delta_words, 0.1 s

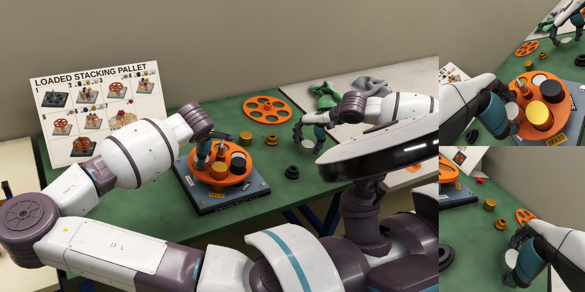R 397 880 1133, 1 100 1, -61 0 80, 62, tips 21 17 154, 34 99 155, 9 99 154. L 6 806 928, 0 100 0, -6 0 -100, 41, tips 21 -28 153, 34 -89 154, 9 -90 154. Base. Camera 921, 5 63 78, 100 -8 0

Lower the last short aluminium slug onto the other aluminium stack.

R right 0 close 1t501502500i500498500m500498500 L down 1 tipaway 0 close 14t502476493i498512497m500513496 B500500500
